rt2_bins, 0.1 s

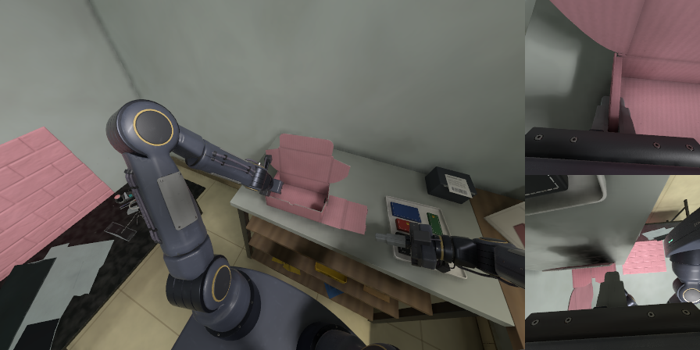R 400 -202 79, 1 88 -47, -100 1 -1, 0. L 482 186 22, 56 -12 -82, 0 -99 14, 9. Base. Camera 43 34 619, 60 29 -74, 43 -90 0

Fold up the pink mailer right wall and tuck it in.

0 128 128 125 128 128 128 255 128 128 128 128 128 128 254 128 128 128
